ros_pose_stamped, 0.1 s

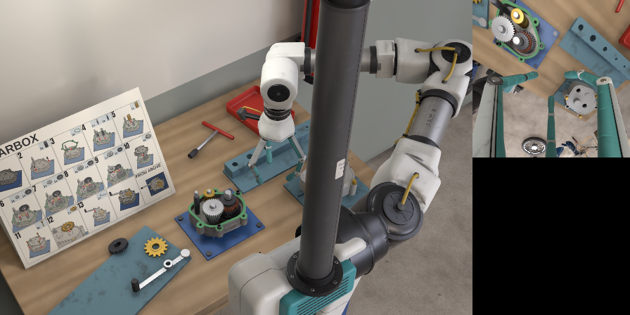R 415 -243 152, 0 -1 -100, 12 -99 1, 65, tips 0 -39 200, 34 19 200, -34 19 200. Base. Camera -408 406 1342, 56 -37 -74, -54 -84 1
pose: {position: {x: 0.4148, y: -0.2427, z: 0.1518}, orientation: {x: 0.998, y: 0.060, z: 0.002, w: 0.004}}
gripper: {position: 0.0650}
thumb: {thumb_x: 0.0000, thumb_y: -0.0390, thumb_z: 0.1997}
index: {index_x: 0.0337, index_y: 0.0193, index_z: 0.1996}
middle: {middle_x: -0.0337, middle_y: 0.0192, middle_z: 0.1998}
base: {forward: 0.0000, left: 0.0000, turn_left: 0.000}

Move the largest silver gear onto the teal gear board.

pose: {position: {x: 0.4277, y: -0.1572, z: 0.1586}, orientation: {x: 0.997, y: -0.071, z: -0.001, w: -0.002}}
gripper: {position: 0.0623}
thumb: {thumb_x: 0.0000, thumb_y: -0.0380, thumb_z: 0.1997}
index: {index_x: 0.0327, index_y: 0.0183, index_z: 0.1996}
middle: {middle_x: -0.0327, middle_y: 0.0182, middle_z: 0.1998}
base: {forward: 0.0001, left: -0.0002, turn_left: 0.000}
